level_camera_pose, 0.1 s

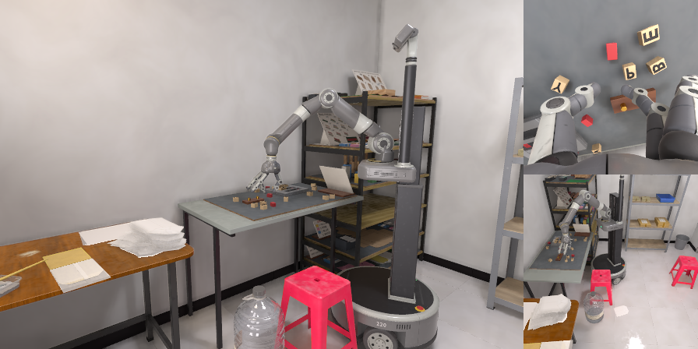R 45 397 1799, -5 100 -2, -93 -6 -36, 35, tips 0 -30 176, 30 119 162, 0 28 178, -30 125 157. Base. Camera 491, 0 17 99, 100 1 0
R511599700495600498407494464035t500500500i500500500m500500500r500500500 B500500500

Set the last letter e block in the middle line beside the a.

R507600686495600497417494445035t500500499i500503497r500501500
